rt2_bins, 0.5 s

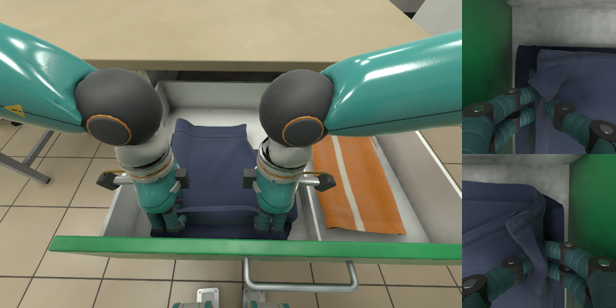R 269 -63 65, -17 0 -99, -99 1 17, 4, tips 0 -12 145, 12 10 145, -12 9 146. L 269 104 67, -17 0 -99, 99 -1 -17, 2, tips 0 11 145, 12 -8 146, -12 -8 146. Base. Head 0 57. Camera 178 0 421, 54 0 -84, 0 -100 0

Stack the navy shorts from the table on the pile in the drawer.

0 129 128 127 128 131 128 192 128 100 138 128 153 135 128 153 135 128 128 127 128 130 128 194 128 158 138 128 100 135 128 101 135 128 128 128 128 128
